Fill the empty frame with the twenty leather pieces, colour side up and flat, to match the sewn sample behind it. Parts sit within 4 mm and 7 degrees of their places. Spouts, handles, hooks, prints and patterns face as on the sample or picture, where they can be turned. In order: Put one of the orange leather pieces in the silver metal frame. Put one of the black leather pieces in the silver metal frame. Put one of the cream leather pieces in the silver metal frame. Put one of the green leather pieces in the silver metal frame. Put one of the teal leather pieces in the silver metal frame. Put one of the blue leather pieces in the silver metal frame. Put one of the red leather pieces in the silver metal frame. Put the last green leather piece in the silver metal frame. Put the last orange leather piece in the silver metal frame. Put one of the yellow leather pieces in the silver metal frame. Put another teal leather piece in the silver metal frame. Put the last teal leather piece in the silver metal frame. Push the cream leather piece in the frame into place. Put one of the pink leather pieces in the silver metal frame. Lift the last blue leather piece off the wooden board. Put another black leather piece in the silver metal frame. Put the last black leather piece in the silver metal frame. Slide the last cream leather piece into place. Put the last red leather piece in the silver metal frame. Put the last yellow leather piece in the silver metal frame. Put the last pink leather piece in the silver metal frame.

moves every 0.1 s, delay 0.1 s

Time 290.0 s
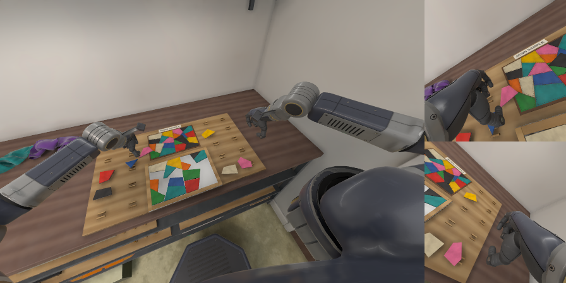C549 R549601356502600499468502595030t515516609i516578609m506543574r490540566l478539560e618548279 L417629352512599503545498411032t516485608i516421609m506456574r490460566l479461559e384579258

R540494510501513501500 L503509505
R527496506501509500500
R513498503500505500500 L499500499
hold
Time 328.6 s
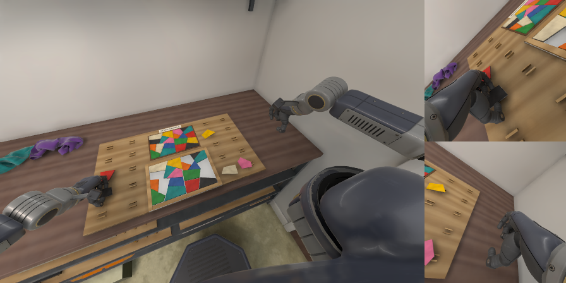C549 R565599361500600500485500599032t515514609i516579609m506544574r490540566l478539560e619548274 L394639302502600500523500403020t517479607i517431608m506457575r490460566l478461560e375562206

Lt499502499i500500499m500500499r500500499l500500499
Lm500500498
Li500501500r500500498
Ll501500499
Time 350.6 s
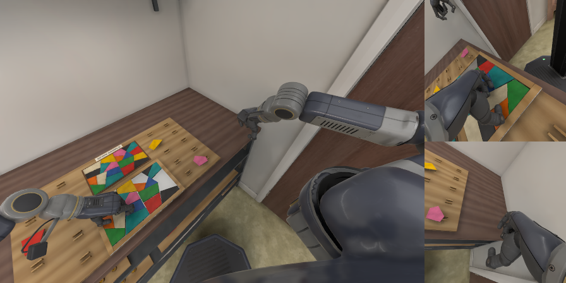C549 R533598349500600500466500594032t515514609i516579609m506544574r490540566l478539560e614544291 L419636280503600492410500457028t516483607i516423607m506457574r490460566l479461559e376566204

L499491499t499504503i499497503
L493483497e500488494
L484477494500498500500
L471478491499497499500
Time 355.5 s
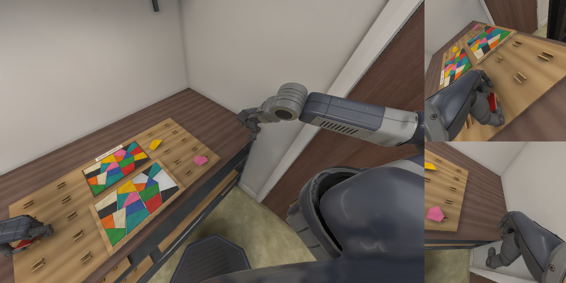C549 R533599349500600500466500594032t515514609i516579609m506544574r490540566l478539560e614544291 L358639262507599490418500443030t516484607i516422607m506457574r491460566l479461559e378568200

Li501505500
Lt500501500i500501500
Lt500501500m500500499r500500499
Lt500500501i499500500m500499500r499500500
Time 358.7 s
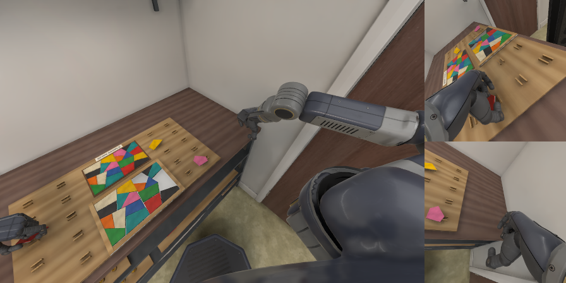C549 R533598349500600500466500594032t515514609i516579609m506544574r490540566l478539560e614544291 L358637262507599490417500444020t516477606i517429607m507456574r490460566l479461560e377567200

Lt499509503i499490503
Li499492503
hold
hold
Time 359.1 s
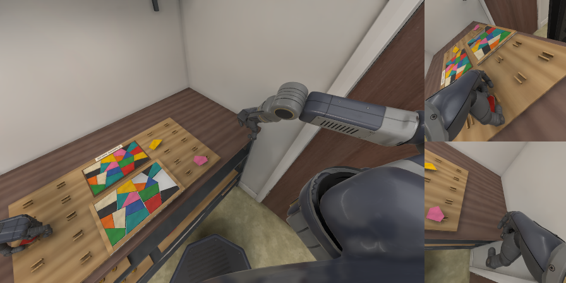C549 R533598349500600500466500594032t515514609i516579609m506544574r490540566l478539560e614544291 L358638262507599490418500443031t516485608i516421610m507456574r490460566l479461560e378568200

L501495500t500501501e499495501
L501490500e499491500
L501485499
L501484499
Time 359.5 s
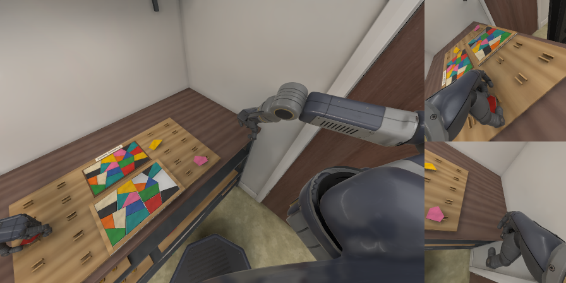C549 R533598349500600500466500594032t515514609i516579609m506544574r490540566l478539560e614544291 L358637262507599490418500443033t516487610i516420610m507456574r490460566l479461560e377566200

L501487499
L501492499
L500496499
hold
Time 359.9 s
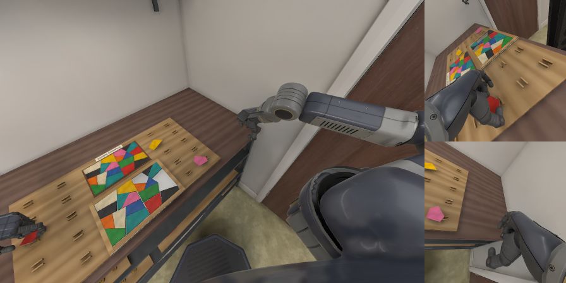C549 R533598349500600500466500594032t515514609i516579609m506544574r490540566l478539560e614544291 L358631262507599490418500443034t516487610i516420610m507456574r490460566l479461560e377564199

hold
hold
L498490499501504502500t499504507i499492512
L493481499501508505500t500509514i500489515
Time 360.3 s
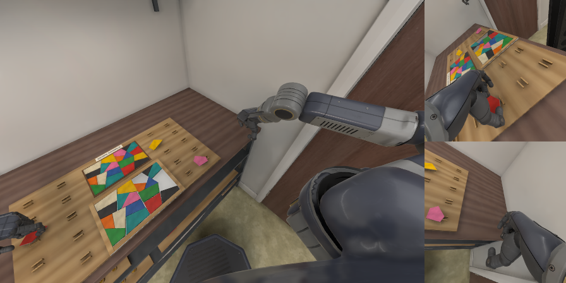C549 R533598349500600500466500594032t515514609i516579609m506544574r490540566l478539560e614544291 L358631262507599490417500444034t515487610i516420611m507456574r490460566l479461560e377564199

L479480500502512507500t499508512i500492511e494484515
L465484500502515508500t501504506
L460495501502516509500t502502502
L462505501501515509500t502502501
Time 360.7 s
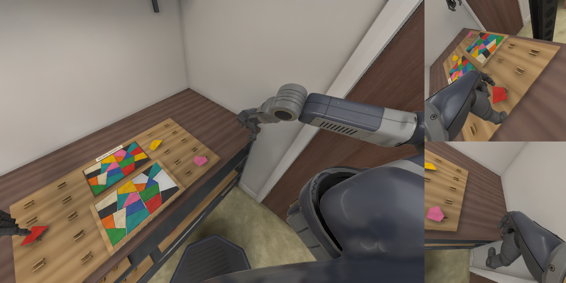C549 R533599349500600500466500594032t515514609i516579609m506544574r490540566l478539560e614544291 L346624262494600493408492461048t516496624i515409626m507456574r490460566l479461560e375559204

L473512499500512507500
L486513498500508506500t498501500
L495508498500504504500
hold
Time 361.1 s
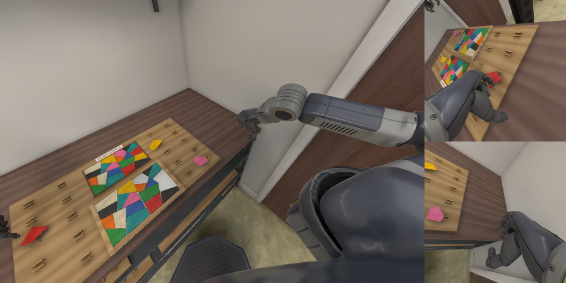C549 R533599349500600500466500594032t515514609i516579609m506544574r490540566l478539560e614544291 L335629262483599496404483476050t515498625i515409626m507456574r490460566l479461560e373561214

L501500500
hold
hold
hold
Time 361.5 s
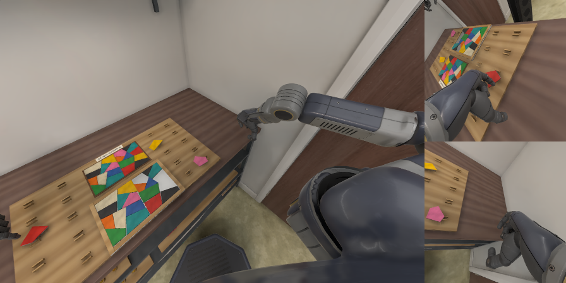C549 R533599349500600500466500594032t515514609i516579609m506544574r490540566l478539560e614544291 L335629262483598496404483476050t515498625i515409626m507456574r490460566l479461560e373561214

L502505498
L503510498e500503500
L503511498e500504500
L501507499e501503500
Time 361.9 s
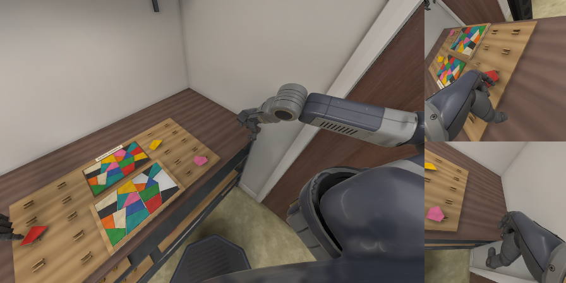C549 R533599349500600500466500594032t515514609i516579609m506544574r490540566l478539560e614544291 L336632262483598496404483476050t515498625i515409626m507456574r490460566l479461560e373561214

L501504499e500503501
Le500501501
hold
L502499500
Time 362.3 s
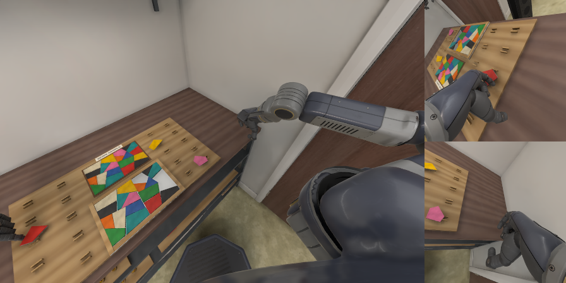C549 R533598349500600500466500594032t515514609i516579609m506544574r490540566l478539560e614544291 L336633262483598496404483476049t515498625i515410626m507456574r490460566l479461560e373562214

L505499501i500499500
L508499502
L510499502
L510499501
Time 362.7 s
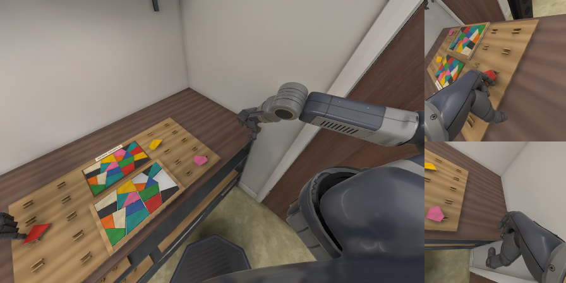C549 R533598349500600500466500594032t515514609i516579609m506544574r490540566l478539560e614544291 L339633263483598496404483476050t515498625i515410626m507456574r490460566l479461560e374562212

L510499502i500499499
L510499502
L509500502
L509500502e500498498
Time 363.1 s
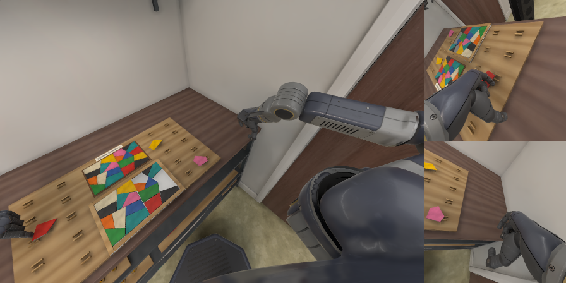C549 R533598349500600500466500594032t515514609i516579609m506544574r490540566l478539560e614544291 L342633264483598496405482476050t515498625i515409625m507456574r490460566l479461560e374562210

L510499502i500500501e501497496
L510499502e501499496
L510499502e500499498
L509499502
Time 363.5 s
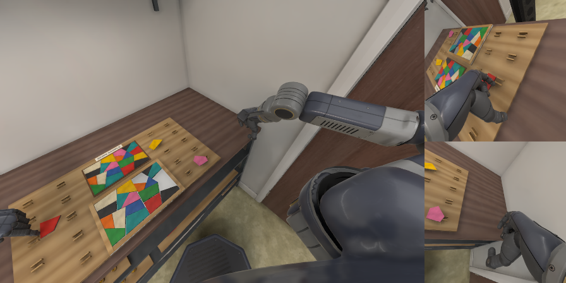C549 R533598349500600500466500594032t515514609i516579609m506544574r490540566l478539560e614544291 L346633265483598496405482476050t515498625i515410626m507456574r490460566l479461560e374561208

L506500500
L503499499
L501495499
L500489501
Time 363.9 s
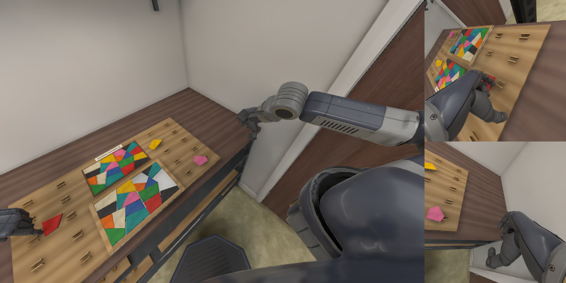C549 R533598349500600500466500594032t515514609i516579609m506544574r490540566l478539560e614544291 L348632266483598496405482476050t515498625i515409626m507456574r490460566l479461560e375560207

L498479509
L496472516
L498480512e498489512
L500493504
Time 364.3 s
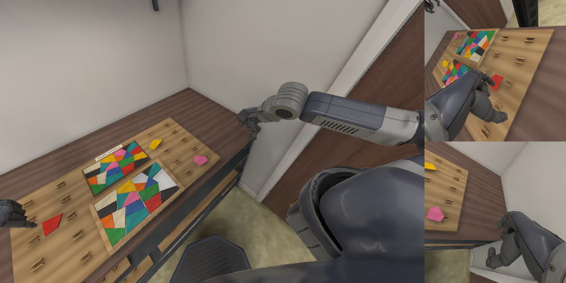C549 R533598349500600500466500594032t515514609i516579609m506544574r490540566l478539560e614544291 L347623271483598496404483476050t515498625i515409626m507456574r490460566l479461560e374556211

hold
hold
hold
hold
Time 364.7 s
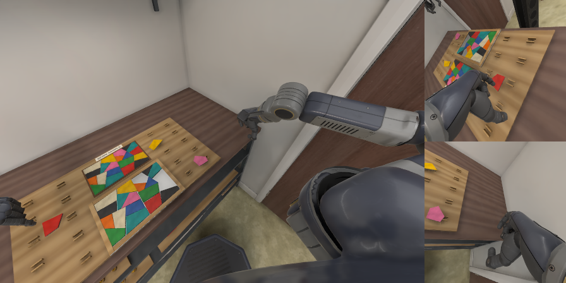C549 R533598349500600500466500594032t515514609i516579609m506544574r490540566l478539560e614544291 L346623271483598496405483476050t515498625i515409626m507456574r490460566l479461560e374556211

L511495500501501497500
L523491500502501493500
L538492499502502489500e502504488
L551498499503503485500e503508486
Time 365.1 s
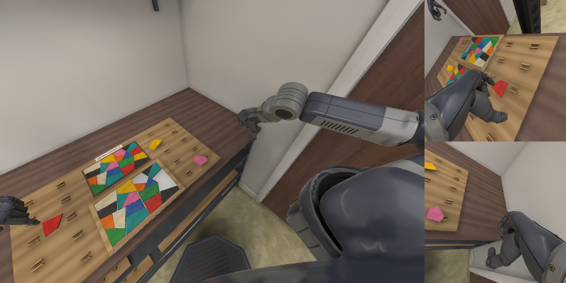C549 R533598349500600500466500594032t515514609i516579609m506544574r490540566l478539560e614544291 L356621271493600498403492478050t515498625i515409626m507456574r490460566l479461560e374557208

L554505499503503485500e504514485
L548511499503502486500e504520488
L534516500503502488500e503521495
L519517500502501492500
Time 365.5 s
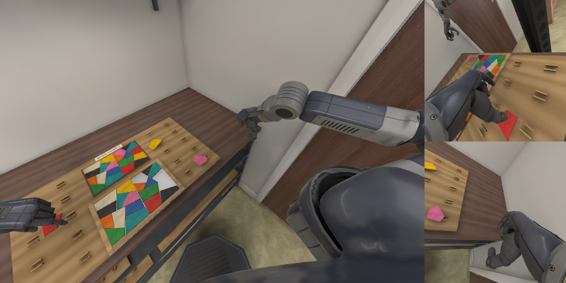C549 R533598349500600500466500594032t515514609i516579609m506544574r490540566l478539560e614544291 L377625271513599503403513482050t515498625i515409626m507456574r490460566l479461560e376564203

L508512499501501496500
hold
hold
hold
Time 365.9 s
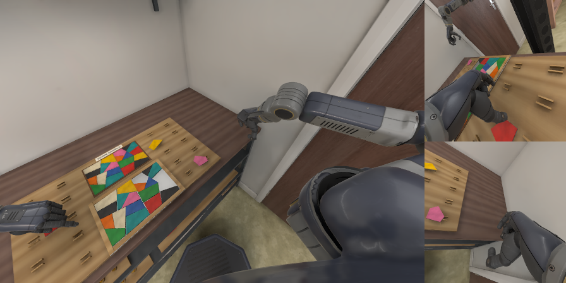C549 R533598349500600500466500594032t515514609i516579609m506544574r490540566l478539560e614544291 L379628271517599503403517483050t515498625i515409626m507456574r490460566l479461560e376567203

L501505499
L501511498499499500500
L501511498
L501508499500500500500
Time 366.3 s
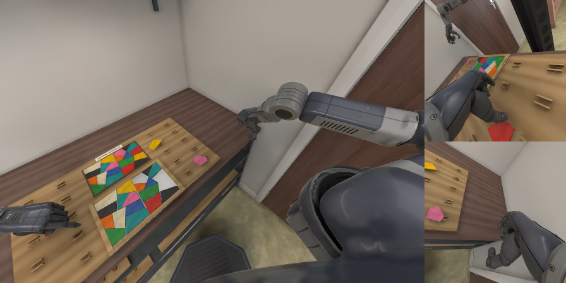C549 R533598349500600500466500594032t515514609i516579609m506544574r490540566l478539560e614544291 L379632271517599503403517482050t515498625i515409626m507456574r490460566l479461560e377569203

hold
L500501499
L499500500
L499500501
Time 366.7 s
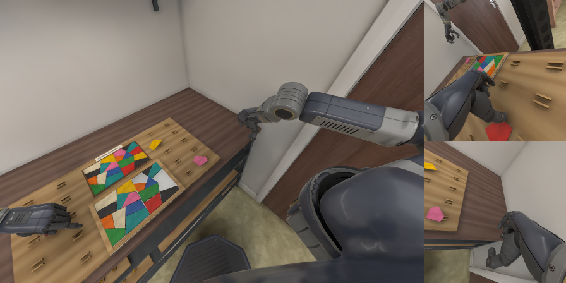C549 R533598349500600500466500594032t515514609i516579609m506544574r490540566l478539560e614544291 L379633271517599503403517482050t515497625i515409626m507456574r490460566l479461560e377570203

L497500503
L495500504
L495500505
L495500505t499501499
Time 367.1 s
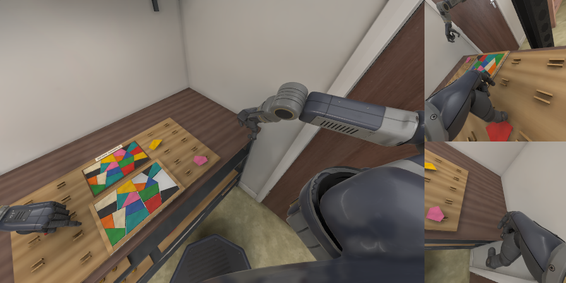C549 R533598349500600500466500594032t515514609i516579609m506544574r490540566l478539560e614544291 L377633273517599503403517482049t516497625i515409626m507456574r490460566l479461560e376570206

L495500505e497498510
L494500505
L494499505
L495499504
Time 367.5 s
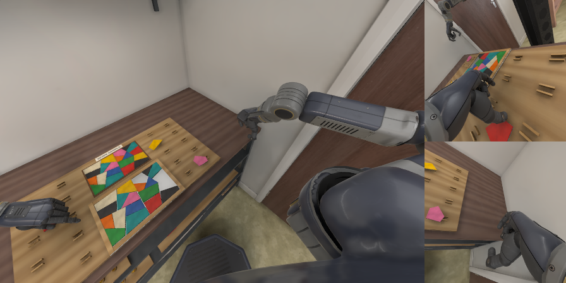C549 R533598349500600500466500594032t515514609i516579609m506544574r490540566l478539560e614544291 L374633275517599503403517482049t515497624i515409626m507456574r490460566l479461560e375569208

hold
L500499500
L501495499t500500501
L501489500
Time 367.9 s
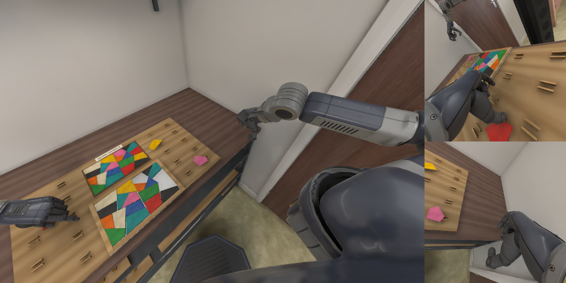C549 R533598349500600500466500594032t515514609i516579609m506544574r490540566l478539560e614544291 L373633276517599503403517482050t515498624i515409626m507456574r490460566l479461560e375569210

L499479508
L498472516e496486514
L499480513e497487511
Le499494504
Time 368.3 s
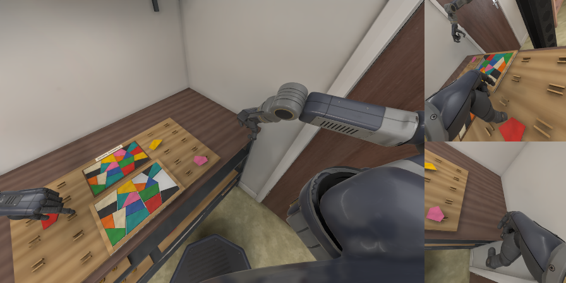C549 R533598349500600500466500594032t515514609i516579609m506544574r490540566l478539560e614544291 L373624281516599503403517482050t515497625i515409626m507456574r490460566l479461560e374566213

hold
hold
hold
hold
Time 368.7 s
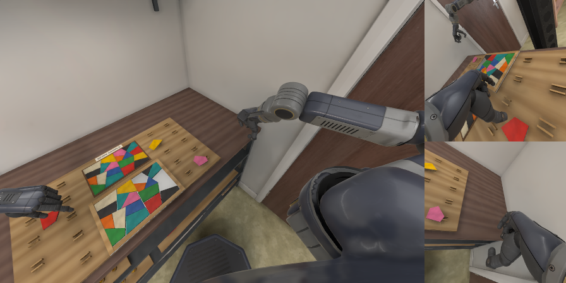C549 R533598349500600500466500594032t515514609i516579609m506544574r490540566l478539560e614544291 L373623281517599503403517482050t515497625i515409626m507456574r490460566l479461560e374564214

L495498499498496501500t500498498i500505494
L489498498496492502500t501492492i500510486
L481504497494488503500t500489484i500509485
L475511496493484505500t500489494i500502502m500500499r500500499l500500499
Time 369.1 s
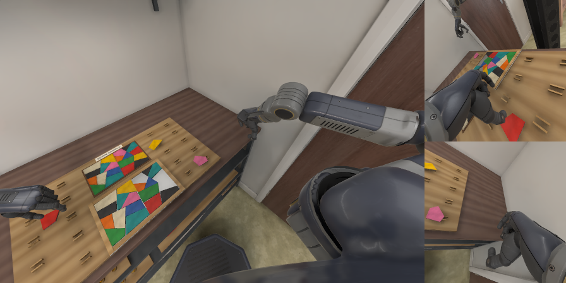C549 R533598349500600500466500594032t515514609i516579609m506544574r490540566l478539560e614544291 L368624280514599499405513470036t516488617i515420613m507456574r490460566l479461560e373564214

L475516496492483505500t499501497i500500498m499500500r500499500l501500500
L479518497493485505500t500500497i500501498l501500500
L486516498495488505500t500493495i501510494m500500498r500500498l500500499e499500502
L493512499497492504500t500501497i500500497m501500500r500501500l499500500
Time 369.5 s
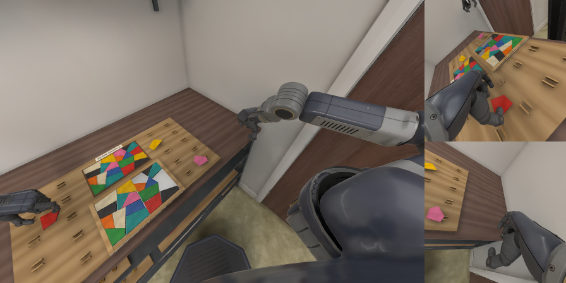C549 R533598349500600500466500594032t515514609i516579609m506544574r490540566l478539560e614544291 L358631279508599491414502449030t515484611i515422612m506456574r490459566l479461559e374564214

L498505499498496502500t500499501i500502499
L500501499t501494500i501506498m500500498r500499498l500500498
Lt501500500i500499500m499500500r500499500l501500500
Lt500497499i500502499m500500498r500499499l501500499
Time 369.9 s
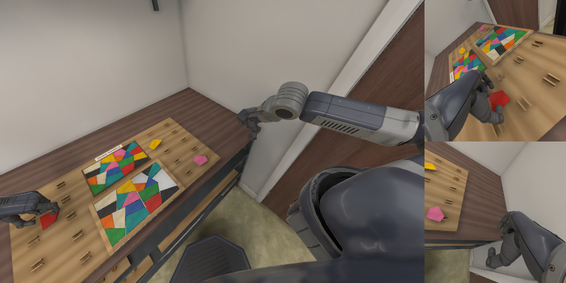C549 R533598349500600500466500594032t515514609i516579609m506544574r490540566l478539560e614544291 L357633279507599489416500446024t516481611i516427610m507456572r490460564l478461558e374564214

Lt500505497i499494499m500500502r500500502l500500502
L501500499t500504498i500495499l500500501
L501504499
L501510499i500498500
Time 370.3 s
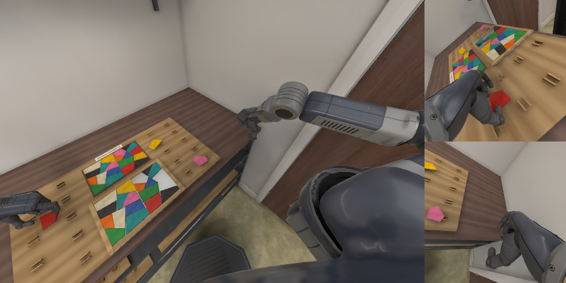C549 R533598349500600500466500594032t515514609i516579609m506544574r490540566l478539560e614544291 L357634278507599489416500446031t516485609i516421609m506456574r490459566l479461559e374565214

L501512499
L501512499501500501500
L501508499
L501504499
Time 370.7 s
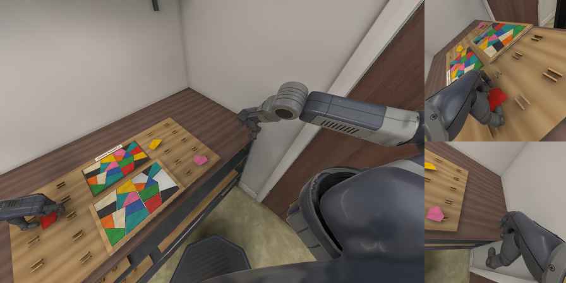C549 R533598349500600500466500594032t515514609i516579609m506544574r490540566l478539560e614543291 L357638278506599490416500446032t516485609i516420609m506456574r490459566l479461559e374567214

hold
hold
Lt500497498i500504498
Lt501496498i501505498
Lt501496499
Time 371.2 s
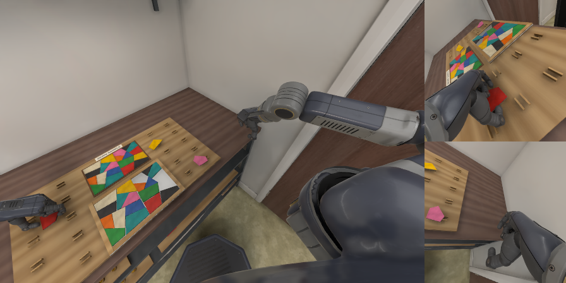C549 R533598349500600500466500594032t515514609i516579609m506544574r490540566l478539560e614544291 L357639278506599490416500446031t516485608i516421609m506456574r490459566l479461559e374568214

Li500501500
Lt500497499i500503499m500500498r500500498l500500499
Lt500496499i501504499m500500497r500500497l501500497
Lm500500497
